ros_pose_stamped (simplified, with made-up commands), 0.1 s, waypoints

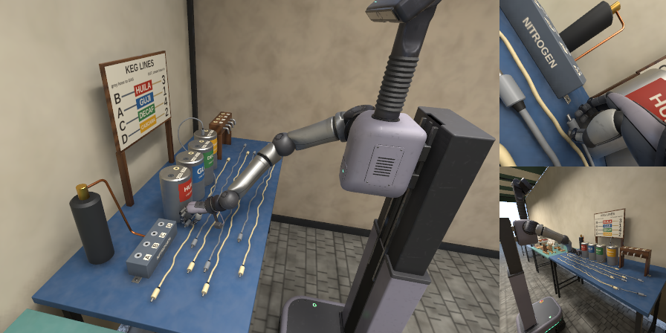R 635 -15 22, 40 -7 -91, 91 12 39, 19, tips 12 23 105, 20 55 105, 5 55 105, -8 34 56. Base. Camera 284 749 726, 14 -86 -48, -98 -19 5
pose: {position: {x: 0.6355, y: -0.0145, z: 0.0218}, orientation: {x: 0.654, y: 0.728, z: 0.107, w: 0.176}}
gripper: {position: 0.0192}
thumb: {thumb_x: 0.0123, thumb_y: 0.0234, thumb_z: 0.1048}
index: {index_x: 0.0197, index_y: 0.0552, index_z: 0.1052}
middle: {middle_x: 0.0052, middle_y: 0.0551, middle_z: 0.1052}
ring: {ring_x: -0.0083, ring_y: 0.0337, ring_z: 0.0559}
base: {forward: 0.0000, left: 0.0000, turn_left: 0.000}

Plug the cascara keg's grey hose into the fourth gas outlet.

pose: {position: {x: 0.6355, y: -0.0145, z: 0.0058}, orientation: {x: 0.652, y: 0.729, z: 0.108, w: 0.176}}
gripper: {position: 0.0193}
thumb: {thumb_x: 0.0124, thumb_y: 0.0228, thumb_z: 0.1045}
index: {index_x: 0.0194, index_y: 0.0555, index_z: 0.1058}
middle: {middle_x: 0.0052, middle_y: 0.0553, middle_z: 0.1053}
ring: {ring_x: -0.0083, ring_y: 0.0337, ring_z: 0.0560}
base: {forward: 0.0001, left: 0.0005, turn_left: 0.000}
